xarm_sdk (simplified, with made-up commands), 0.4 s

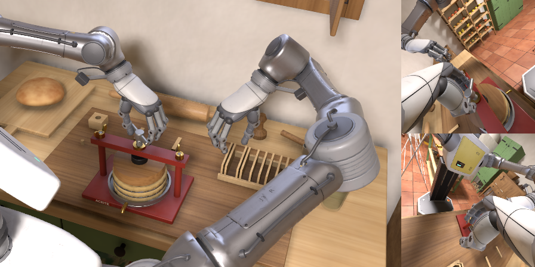R 601 -222 223, 0 0 -100, -71 70 0, 43, tips 14 21 134, 25 81 135, 6 81 135, -11 81 131. L 569 5 197, 0 0 -100, 11 99 0, 39, tips 14 -23 134, 24 -78 136, 6 -78 135, -11 -79 131. Base. Camera -257 -379 929, 75 21 -62, 33 -94 7
right.set_servo_cartesian([601.2, -221.9, 222.6, 179.8, 0.1, -134.8])
right.set_gripper_position(354)
right.move_thumb(13.7, 21.2, 134.3)
right.move_index(25.1, 80.5, 135.4)
right.move_middle(6.2, 80.6, 135.0)
right.move_ring(-11.2, 81.1, 131.1)
left.set_servo_cartesian([568.8, 4.9, 197.0, -179.8, 0.2, 173.8])
left.set_gripper_position(317)
left.move_thumb(14.1, -23.2, 134.1)
left.move_index(24.2, -78.5, 135.7)
left.move_middle(6.2, -77.8, 135.5)
left.move_ring(-10.9, -78.6, 130.9)
base.move(0.0, 0.0, 0.0)

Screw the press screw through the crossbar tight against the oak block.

right.set_servo_cartesian([601.6, -222.1, 222.2, 179.8, 0.1, -134.8])
right.set_gripper_position(353)
right.move_middle(6.0, 80.0, 135.1)
left.set_servo_cartesian([570.2, 4.5, 197.2, -180.2, 0.0, 170.9])
left.set_gripper_position(286)
left.move_thumb(14.1, -25.7, 134.0)
left.move_index(25.5, -76.8, 135.1)
left.move_middle(6.9, -77.8, 135.0)
left.move_ring(-10.9, -78.1, 131.0)
base.move(0.1, 0.0, 0.0)
